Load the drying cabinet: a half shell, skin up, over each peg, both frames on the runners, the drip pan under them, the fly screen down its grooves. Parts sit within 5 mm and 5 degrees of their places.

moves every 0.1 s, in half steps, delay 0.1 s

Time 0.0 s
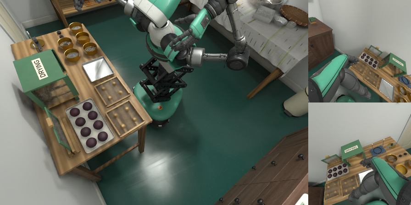C560 R430614451528567431406532493096t515488623i521606624m504606625r487607622l472604602e430637542 L531602393428563528516477596096t515512623i521394624m504394625r487393622l472396602e617637399

hold
B500502500
B499506500
B498513501
B497520501
B496527501
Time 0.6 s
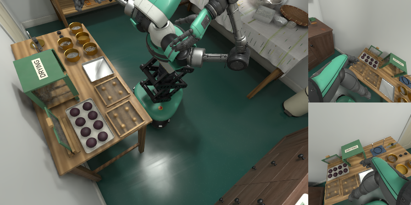C560 R432614448528567431406532493096t515488623i521606624m504606625r487607622l472604602e433637538 L533602390428564528516477596096t515512623i521394624m504394625r487393622l472396602e620637396

B495533501
B495539502
L503500499 B494545502
B493549502
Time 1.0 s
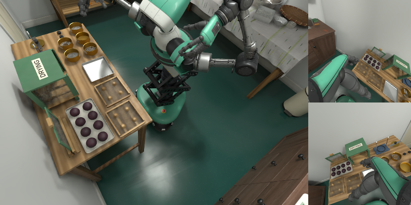C560 R441614437528567431406532493096t515488623i521606624m504606625r487607622l472604602e442637526 L542602381428564527516477596096t515512623i521394624m504394625r487393622l472396602e630637385

B492553502
B492556503
R502498501 B492560503
B492562503
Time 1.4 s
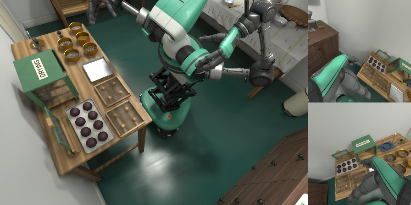C560 R457614418529567431406532492096t515488623i521606624m504606625r487607622l472604602e456637509 L559602362428564527515477596096t515512623i521394624m504394625r487393622l472396602e645637369

B491563502
B491563502
B491563503
B492561503
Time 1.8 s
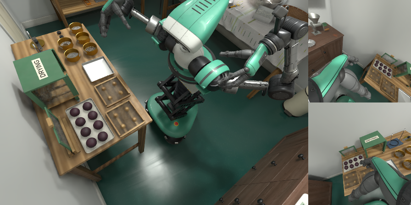C560 R473614400529567432406532492096t515488623i521606624m504606625r487607622l472604602e473637489 L574603344427563527515476596096t515512623i521394624m504394625r487393622l472396602e663637350

B492559503
B492557502
B492554502
B493550502
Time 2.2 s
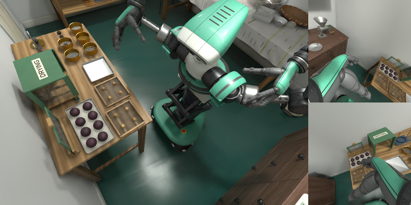C560 R488614381530567432406532491096t515488623i521606624m504606625r487607622l472604602e488637471 L591603327427564526514476596096t515512623i521394624m504394625r487393622l472396602e679637333

B494545502
B494540502
B495533502
B496527501
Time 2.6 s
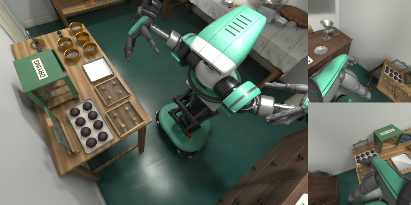C560 R502614366530567432406532490096t515488623i521606624m504606625r487607622l472604602e499637458 L605603312427563526513476596096t515512623i521394624m504394625r487393622l472396602e690637321

B497521501
B498515500
hold
hold
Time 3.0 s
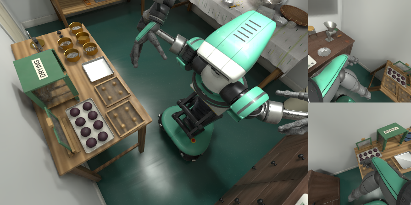C560 R506614362530567432406532490096t515488623i521606624m504606625r487607622l472604602e503637453 L609603307427563526513476596096t515512623i521394624m504394625r487393622l472396602e695637317

hold
hold
hold
hold
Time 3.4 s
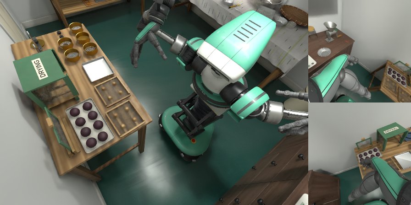C560 R506614362530567432406532490096t515488623i521606624m504606625r487607622l472604602e503637453 L608602308427564525513477596096t515512623i521394624m504394625r487393622l472396602e695637317

R501502498 L501502498e497504490
R494518498e486528480 L494516498e481520462
R492538497501500498500e474556466 L491534497501500498500e466542440
R492558493e467574459 L489552494e455560432
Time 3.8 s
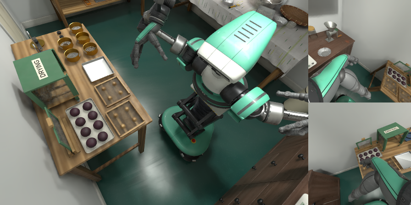C560 R506617362530567432406533490096t515488623i521606624m504606625r487607622l472604602e501642450 L608606308427564525513477596096t515512623i521394624m504394625r487393622l472396602e692641310

R496556494e470572463 L494554494e456564443
R502546501e474564464 L502546501e462560457
R508526507e479550463 L511530506e468546476
R510506508499500502500e488524473 L512510508499500502500e479526487
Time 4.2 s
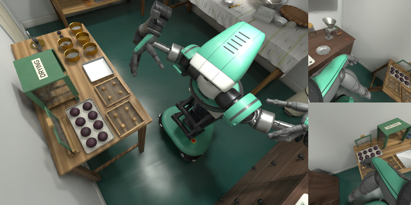C560 R505627361531567432406533490096t515488623i521606624m504606625r487607622l472604602e495656443 L608616307428564526513476596096t515512623i521394624m504394625r487393622l472396602e684653301

R509494505e497502484
L505496504
hold
hold
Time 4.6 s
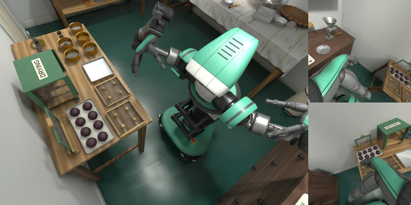C560 R506626362530567432406532490096t515488623i521606624m504606625r487607622l472604602e495656441 L609615308427563525513477596096t515512623i521394624m504394625r487393622l472396602e683654300

hold
Rm500499500
Ri498500500m500488501r500494501l500499500
Ri496500500m500457488r500467498l502482507
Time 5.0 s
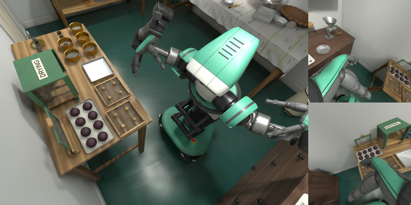C560 R506627362530567432406532490096t515488623i521606624m504604626r487606622l472604602e495656441 L609615308427564525513477596096t515512623i521394624m504394625r487393622l472396602e683654300

Ri495500500m502442464r502438474l505451500
Rm502455454r502444453l507437475
Ri498500500m502479464r503468451l505454452
Rr502492471l503482460
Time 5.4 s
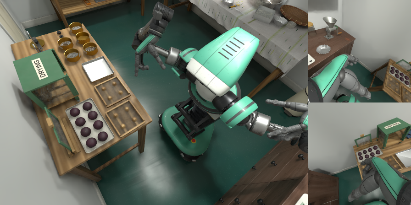C560 R506627362530567432406532490072t515488623i516604624m506546587r490543588l477545593e495656441 L609616308427564525513476596096t515512623i521394624m504394625r487393622l472396602e683654300

Rm500498493r500499490l500500479
Rm500499496l501500496
R487510500501500503500t500505501i499495501r500501496l501501497e501502509
R463530498507502504500t500510501i499489501e505504529
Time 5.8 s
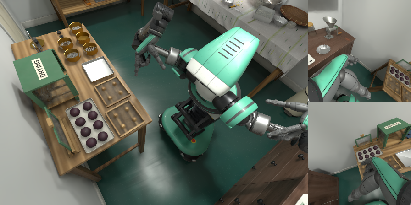C560 R506627362530567432406532490072t515488623i516605624m506543575r490540570l479538562e495656442 L609616308427564525513477596096t515512623i521394624m504394625r487393622l472396602e683654300

R436550495512506508500t500512501i500489501l500501498e509508549
R421562496514508509500t500513500i500488500r500500499e512506553
R417566497516506510500t500512500i500494500e507512541
R415568496518506510500t500506500i500494500
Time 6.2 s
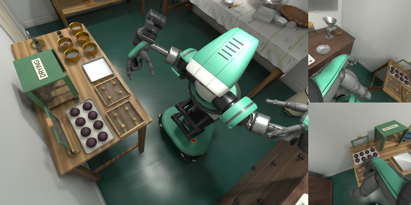C560 R493637361524574437404528496049t515502624i515591625m506543575r490540566l479539560e496658450 L609616308427564525513476596096t515512623i521394624m504394625r487393622l472396602e683654300

R415566494517508512500t500505500i500496500
R415568494517508512500t500514500i501484500m500500498r500500498l500500499
R415568494515508511500t500501500i500498500m500500499r500500499l501500500
R415568494516508510500t500499500i500501500l500500501
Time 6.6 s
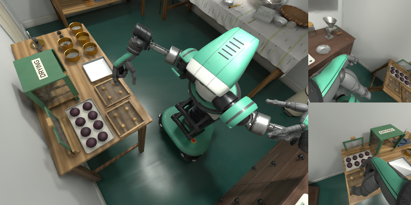C560 R474652360515583446402520504031t515515624i516579625m506543574r490540565l479539559e495662451 L609616308427564525513476596096t515512623i521394624m504394625r487393622l472396602e683654300

R415568494516508510500r500500501l500500501
R415566494517508512500
R416568493517508512500
R416568493515508511500
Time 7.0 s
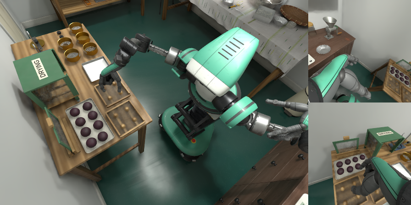C560 R458665359507589455401513510039t515509624i515584625m506543574r490540566l479539560e494666449 L609616308427564525513477596096t515512623i521394624m504394625r487393622l472396602e683654300

R418568493515506511500
R418568493515506511500
R423570491513506511500
R429572486510506508500
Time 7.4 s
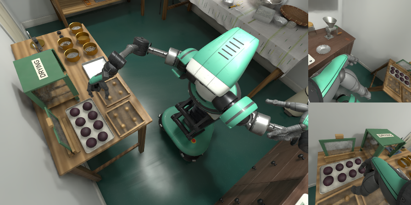C560 R441679358499593464401505515040t515509624i515585625m506543574r490540566l479539560e492670445 L609616308427564525513477596096t515512623i521394624m504394625r487393622l472396602e683654300

R440576484508504507500
R450578479
R459574478501502503500
R469562479
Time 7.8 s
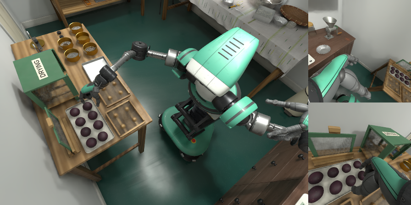C560 R430694355495595469401500517040t515509624i515585625m506543574r490540566l479539560e491675440 L609616308427564525513477596096t515512623i521394624m504394625r487393622l472396602e683654300

R478544484
R491524490
hold
hold
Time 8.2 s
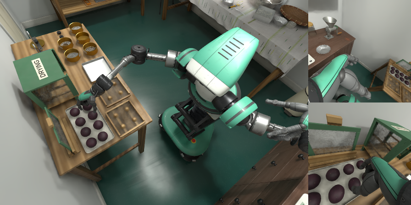C560 R426702352495595469401500517040t515509624i515585625m506543574r490540566l479539560e491677438 L609616308427564525513476596096t515512623i521394624m504394625r487393622l472396602e683654300

hold
hold
hold
R501518503
R504538506
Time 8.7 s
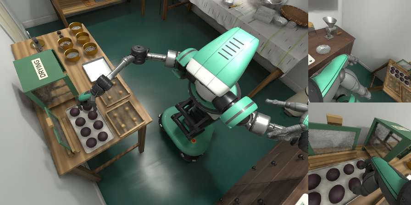C560 R426704352495595469402500517040t515509624i515585625m506543574r490540566l479539560e491677438 L609616308427564525513476596096t515512623i521394624m504394625r487393622l472396602e683654300

R506554508
R506554506
R504552506
R503548503
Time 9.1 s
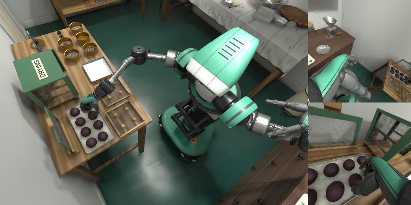C560 R427715353494595469402500517040t515509624i515585625m506543574r490540566l479539560e491681441 L609616308427564525513476596096t515512623i521394624m504394625r487393622l472396602e683654300

R501542503
R500536500
R500522500
hold
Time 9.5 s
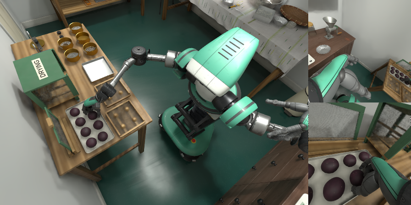C560 R427719354495595468402500517040t515509624i515585625m506543574r490540566l479539560e491683442 L609615308427564525513477596096t515512623i521394624m504394625r487393622l472396602e683654300

hold
Rt499500500
Ri499499500
Rt499506500i499494500
hold
Rt500505500
Ri501495500
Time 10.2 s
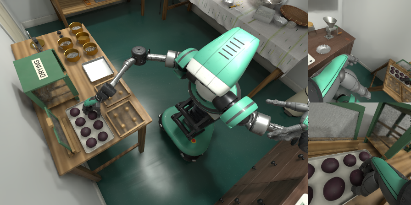C560 R427719353494595468401500517038t515510624i515583625m506543574r490540566l479539560e491683442 L609616308427564525513477596096t515512623i521394624m504394625r487393622l472396602e683654300

Rt500504500i501495500
Rt499505500i500495500
Ri500495500
Ri500495500
Rt499505500i500495500
Rt499503500i500497500
Rt500507500i501493500m500500498r500500497l500500498
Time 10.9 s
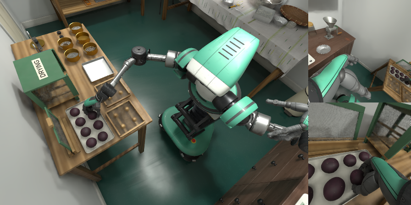C560 R427719354494595468402500517033t516513624i515579625m506543573r490540566l478539560e491683442 L609616308427564525513477596096t515512623i521394624m504394625r487393622l472396602e683654300

Rm500500497l501500497
R500500500t500508499i501492499r500500497
R500482500i500492499m501500497r500500497l501501497
R503456503
R510432514m500500497r500500497l500500498
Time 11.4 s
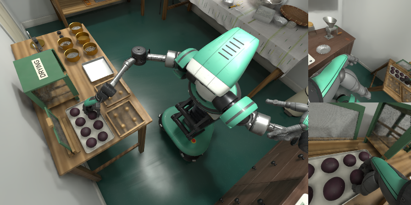C560 R427718354495595469402500517032t516514624i515578625m506543570r490540562l479540556e491682442 L608616308427564525513476596096t515512623i521394624m504394625r487393622l472396602e683654300

R526438536m500500497r500500497l500500498
R541460560
R551484579m500500497r500501498l500501498
R556494584
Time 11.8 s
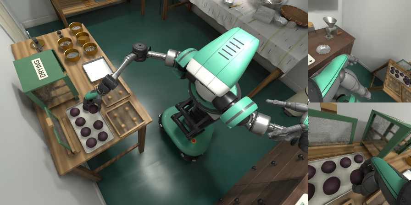C560 R433707362494595469402500517032t516514624i515578625m507543567r490540559l479540554e494680453 L609616308427564525513476596096t515512623i521394624m504394625r487393622l472396602e683654300

R556500584
R553504579m500501499r499501499l500501499
R546512569501502498500
R536518555
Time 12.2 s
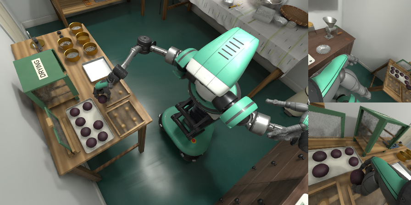C560 R443707378494595469402499518032t515514624i515578625m506544565r490541558l478541552e502680470 L609615308427564525513476596096t515512623i521394624m504394625r487393622l472396602e683654300

R524518536
R511510517
hold
hold
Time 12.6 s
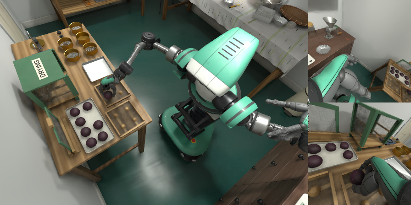C560 R447710384494595469402500518032t515514624i515578625m506544564r490542558l478541552e505680474 L609615308427564525513477596096t515512623i521394624m504394625r487393622l472396602e683654300

hold
R501516503
R501534503
R501544503
